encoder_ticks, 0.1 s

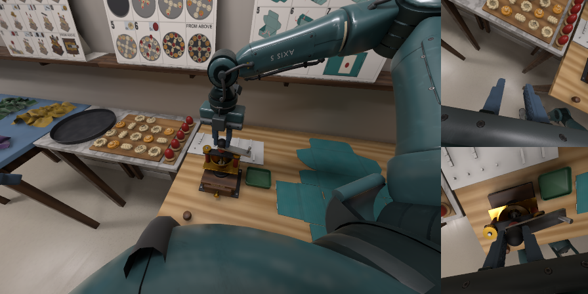R joints 123 36 -120 112 -68 72 99, 413 -142 217, 0 1 -100, -56 -83 -1, 27. L joints 66 90 -47 131 -90 77 25, 395 325 281, 48 -15 -86, -30 -95 0, 32. Torso joints 441. Base. Head -20 46. Camera 106 -27 530, 66 -24 -72, -34 -94 0
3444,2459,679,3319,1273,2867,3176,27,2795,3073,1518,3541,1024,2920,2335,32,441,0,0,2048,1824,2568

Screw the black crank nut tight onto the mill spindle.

3464,2450,656,3322,1286,2850,3302,21,2794,3075,1517,3542,1023,2917,2335,32,442,0,0,2048,1825,2568
